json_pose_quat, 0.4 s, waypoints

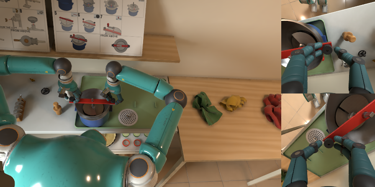R 418 -36 171, 0 0 -100, 40 92 0, 30, tips 0 -24 146, 12 23 146, -12 23 147. L 372 174 170, 0 0 -100, 2 100 0, 31, tips 0 25 146, 12 -23 147, -12 -23 147. Base. Camera -162 -180 1033, 61 1 -79, 18 -98 13
{"right": {"position": [0.418, -0.036, 0.171], "rotation": [0.002, -0.206, -0.979, 0.000], "gripper": 0.030, "thumb": [0.000, -0.024, 0.146], "index": [0.012, 0.023, 0.146], "middle": [-0.012, 0.023, 0.147]}, "left": {"position": [0.372, 0.174, 0.170], "rotation": [0.002, -0.008, -1.000, 0.000], "gripper": 0.031, "thumb": [0.000, 0.025, 0.146], "index": [0.012, -0.023, 0.147], "middle": [-0.012, -0.023, 0.147]}, "base": [0.000, 0.000, 0.000]}

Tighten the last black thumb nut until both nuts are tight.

{"right": {"position": [0.420, -0.036, 0.172], "rotation": [0.002, -0.221, -0.975, 0.000], "gripper": 0.020, "thumb": [0.000, -0.019, 0.146], "index": [0.012, 0.019, 0.147], "middle": [-0.012, 0.017, 0.147]}, "left": {"position": [0.372, 0.174, 0.171], "rotation": [0.002, -0.024, -1.000, 0.000], "gripper": 0.019, "thumb": [0.000, 0.019, 0.146], "index": [0.012, -0.018, 0.147], "middle": [-0.012, -0.018, 0.147]}}
